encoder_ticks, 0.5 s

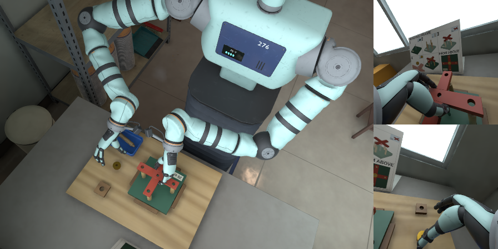R joints 37 66 -67 114 30 -67 138, 459 -262 127, 22 33 -92, 85 -52 2, 68, tips 13 -3 104, 17 79 107, 3 77 105. L joints 44 -2 -61 84 34 -124 164, 445 -87 153, 30 -28 -91, -71 -71 -2, 25, tips 13 -13 105, 12 -64 106, 5 -37 56. Torso joints 338. Base. Camera 677 43 1041, -45 -14 -88, -46 88 10
2468,2797,1285,3344,2386,1290,3619,68,13,-3,104,17,79,107,3,77,105,2549,2027,1358,3001,2435,639,3919,25,13,-13,105,12,-64,106,5,-37,56,338,0,0,2048

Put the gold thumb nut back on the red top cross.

2569,2698,1184,3240,2528,1149,3415,45,13,10,104,17,68,105,3,67,105,2561,2031,1343,2991,2455,640,3934,10,13,-18,104,13,-59,105,5,-37,56,338,0,0,2048
